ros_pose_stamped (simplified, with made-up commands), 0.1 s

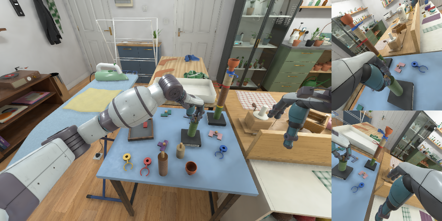R 648 -249 1070, 0 0 -100, 100 0 0, 119, tips 21 -14 152, 30 130 154, 6 130 155. L 767 46 929, 5 -8 -100, -76 64 -9, 0, tips 24 -54 151, 34 -79 155, 9 -64 152. Head 18 38. Camera 225 26 1388, 75 24 -61, 31 -95 0
right_pose: {position: {x: 0.6483, y: -0.2485, z: 1.0697}, orientation: {x: 0.707, y: 0.707, z: 0.000, w: 0.000}}
right_gripper: {position: 0.1190}
right_thumb: {thumb_x: 0.0213, thumb_y: -0.0136, thumb_z: 0.1519}
right_index: {index_x: 0.0300, index_y: 0.1296, index_z: 0.1536}
right_middle: {middle_x: 0.0057, middle_y: 0.1302, middle_z: 0.1545}
left_pose: {position: {x: 0.7673, y: 0.0459, z: 0.9287}, orientation: {x: -0.420, y: 0.906, z: -0.045, w: 0.008}}
left_gripper: {position: 0.0000}
left_thumb: {thumb_x: 0.0237, thumb_y: -0.0537, thumb_z: 0.1515}
left_index: {index_x: 0.0342, index_y: -0.0794, index_z: 0.1550}
left_middle: {middle_x: 0.0086, middle_y: -0.0637, middle_z: 0.1518}
head: {pan: 0.311, tilt: 0.659}

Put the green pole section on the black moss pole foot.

right_pose: {position: {x: 0.6473, y: -0.2483, z: 1.0695}, orientation: {x: 0.707, y: 0.707, z: 0.000, w: 0.000}}
left_pose: {position: {x: 0.7665, y: 0.0481, z: 0.9396}, orientation: {x: -0.421, y: 0.906, z: -0.036, w: 0.005}}
left_thumb: {thumb_x: 0.0227, thumb_y: -0.0587, thumb_z: 0.1495}
left_index: {index_x: 0.0335, index_y: -0.0765, index_z: 0.1543}
left_middle: {middle_x: 0.0089, middle_y: -0.0653, middle_z: 0.1525}
